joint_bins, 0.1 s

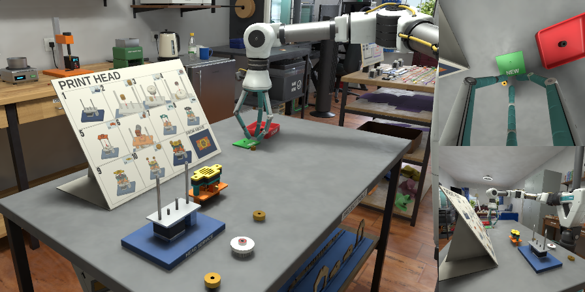R joints 109 43 -110 73 -78 83 -26, 651 -259 39, 1 0 -100, -60 -80 0, 23, tips 0 -18 199, 15 9 199, -16 9 199. Torso joints 278. Base. Camera -46 624 415, 65 -68 -34, -72 -69 0

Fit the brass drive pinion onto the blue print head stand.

130 127 125 129 130 127 125 33 128 128 128 128 128 128 128 128 128 127 128 128 128
